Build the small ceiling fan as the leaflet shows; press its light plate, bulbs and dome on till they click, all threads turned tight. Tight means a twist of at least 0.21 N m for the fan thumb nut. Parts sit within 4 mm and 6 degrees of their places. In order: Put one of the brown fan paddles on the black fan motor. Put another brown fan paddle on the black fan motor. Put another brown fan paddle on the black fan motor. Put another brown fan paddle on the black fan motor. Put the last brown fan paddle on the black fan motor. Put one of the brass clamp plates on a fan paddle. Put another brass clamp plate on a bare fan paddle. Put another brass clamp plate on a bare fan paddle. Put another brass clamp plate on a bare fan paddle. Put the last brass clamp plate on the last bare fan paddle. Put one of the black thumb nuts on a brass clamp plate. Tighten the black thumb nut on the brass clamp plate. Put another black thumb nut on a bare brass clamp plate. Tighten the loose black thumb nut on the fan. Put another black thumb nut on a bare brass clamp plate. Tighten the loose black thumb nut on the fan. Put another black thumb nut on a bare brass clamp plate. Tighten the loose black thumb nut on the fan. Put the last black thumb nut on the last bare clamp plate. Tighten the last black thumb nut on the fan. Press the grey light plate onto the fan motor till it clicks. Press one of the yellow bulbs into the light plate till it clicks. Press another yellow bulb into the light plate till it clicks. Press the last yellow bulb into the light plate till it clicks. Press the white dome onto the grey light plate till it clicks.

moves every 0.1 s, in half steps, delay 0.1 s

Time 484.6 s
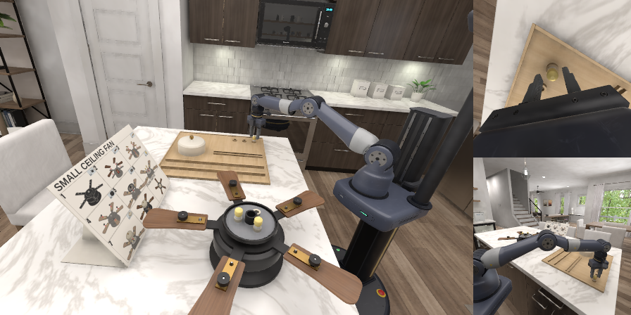C528 R538644588500600499568500427042e597573529

R501506498
hold
hold
hold
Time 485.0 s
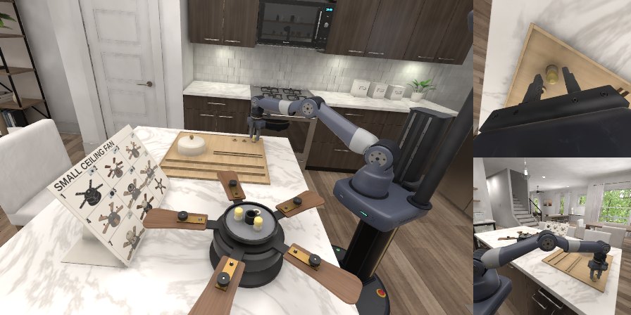C528 R538646588500600499568500427042e597574529

R501498498500500500472
hold
hold
R503498499
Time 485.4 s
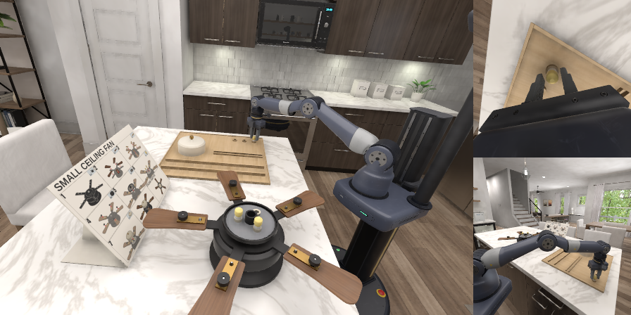C528 R538646588500600499568500427030e597574529

hold
hold
hold
R501498498
R501498498502500501490
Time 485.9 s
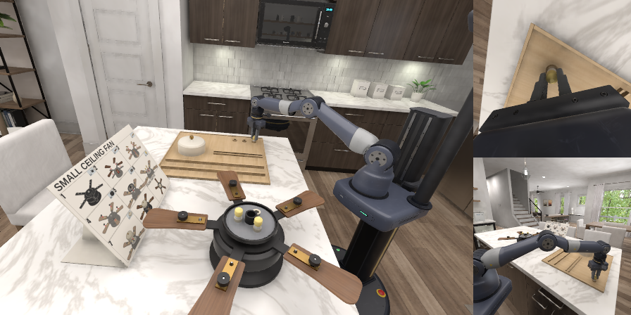C528 R538646588500600499568500427021e597574529

hold
hold
hold
hold
R501470498
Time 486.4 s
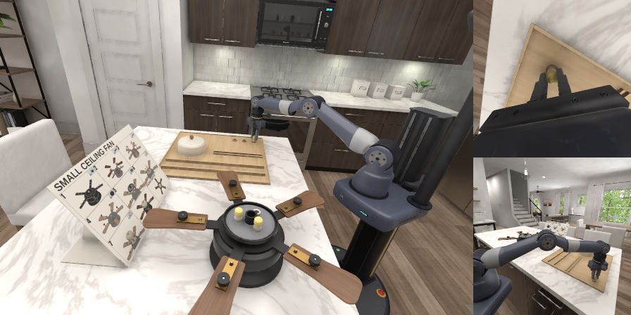C528 R538646588500600500568500427021e597573528

R501440494
R500428466
R498438433498498499500
R496452400498496499500
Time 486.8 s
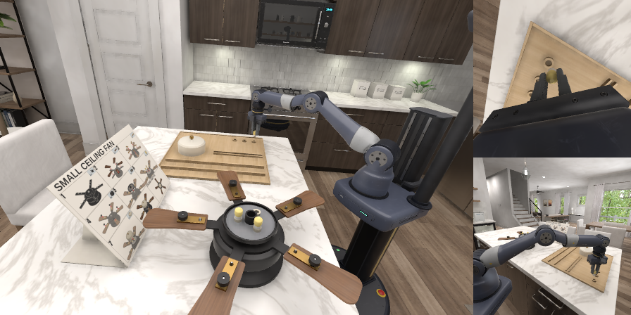C528 R538635583499600500569500427021e598567526

R494466378500496500500
R495474365500496500500
R495478365500496500500
R494482366498496499500
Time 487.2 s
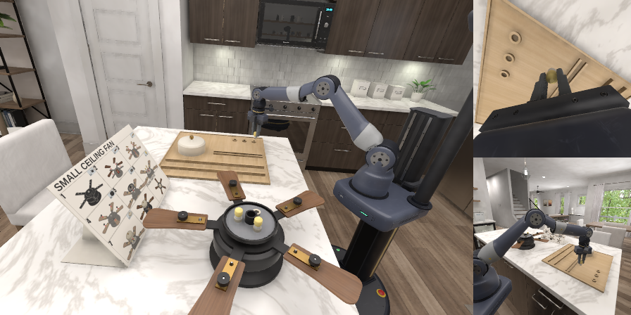C528 R535628557499600500571500429021e601546511

R495480367498494499500
R495480367
R494480369500496500500
R493480368498494499500
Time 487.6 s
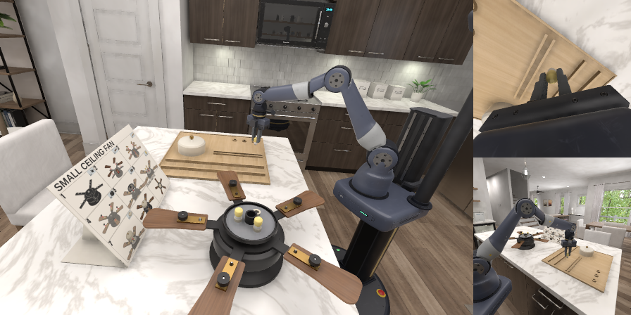C528 R533624528500600500573500432021e604534495

R494480366
R494480366498496499500
R494480369500496500500
R493480368499494502500
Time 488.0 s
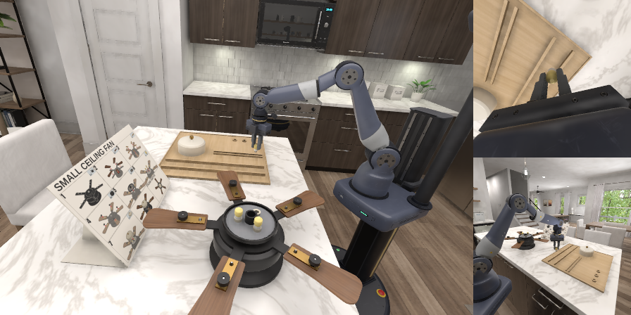C528 R530620499500600500576500435021e606529482

R493480368
R493480371498496499500
R493482371498494499500
R492482370
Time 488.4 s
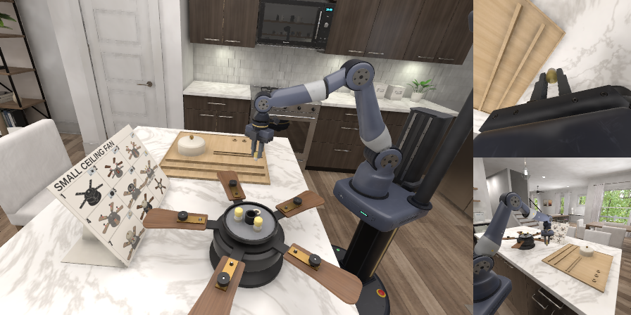C528 R528616470500600500578500437021e608526470

R492482370500496500500
R493480371500494500500
R493480368
R492480370497496501500
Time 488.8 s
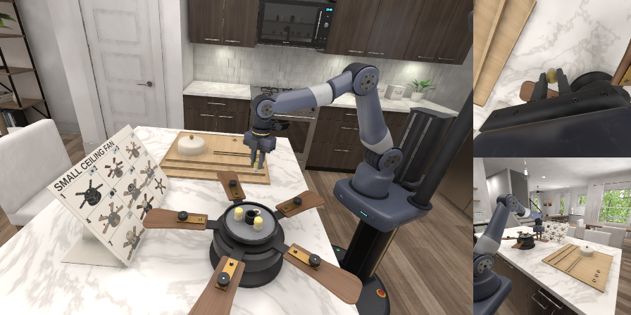C528 R525612442500600500580500440021e606528458

R492480370497494501500
R493480371
R493482371500496500500
R493482380500496500500
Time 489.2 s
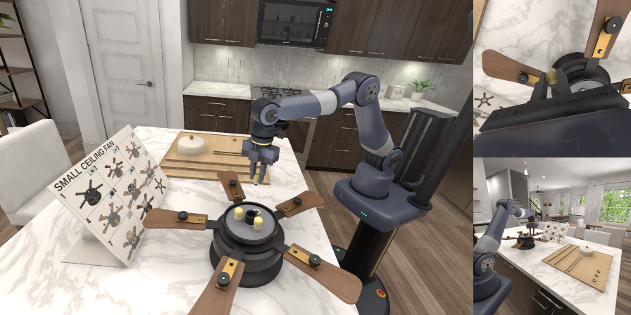C528 R523608413500600499582500443021e602534446

R494484391498496499500
R496488420497496501500
R499492444
R499494465
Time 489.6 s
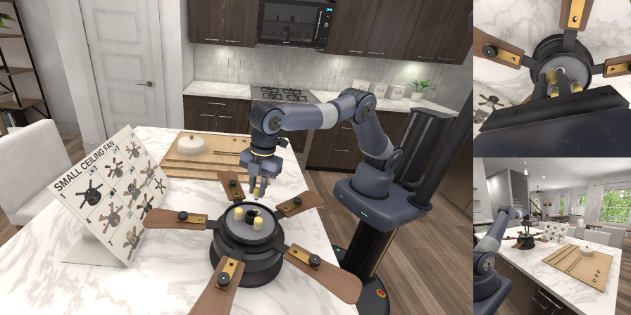C528 R521605392500600499584499445021e596545434

R499498477500500500500
R499498486
R500498491
hold
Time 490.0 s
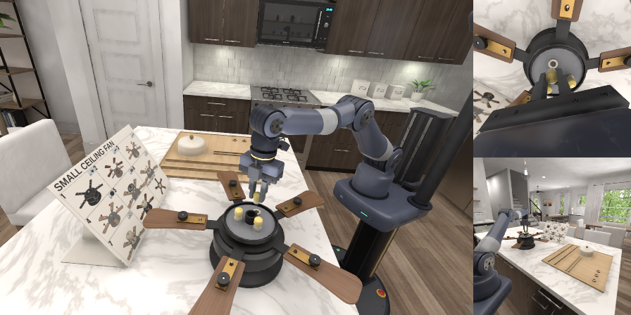C528 R521605386500600499584500445021e594549430

hold
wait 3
R502498505
R501498507
hold
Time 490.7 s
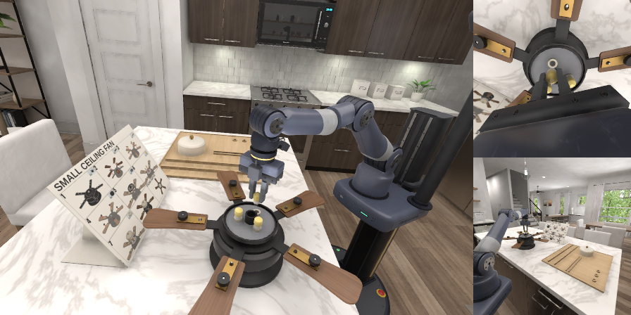C528 R521605386500600499584499445021e594550429

hold
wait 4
R506510501500498500500
R510520503
R510524503
